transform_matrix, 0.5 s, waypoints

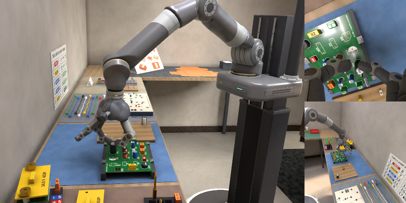R 738 89 70, 4 -3 -100, 72 -69 5, 12, tips 0 -20 158, 30 122 159, 0 15 160, -30 122 159. Base. Camera 1043 994 518, -43 -85 -29, -90 44 3
matrix: 0.694 0.719 0.036 0.738 0.720 -0.693 -0.034 0.089 0.000 0.050 -0.999 0.070; gripper: 0.012; thumb: 0.000 -0.020 0.158; index: 0.030 0.122 0.159; middle: 0.000 0.015 0.160; ring: -0.030 0.122 0.159
base: 0.000 0.000 0.000

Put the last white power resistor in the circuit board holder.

matrix: 0.478 0.877 0.046 0.714 0.878 -0.477 -0.027 -0.048 -0.002 0.054 -0.999 0.070; gripper: 0.007; thumb: 0.000 -0.018 0.157; index: 0.030 0.121 0.160; middle: 0.000 0.014 0.159; ring: -0.030 0.121 0.160
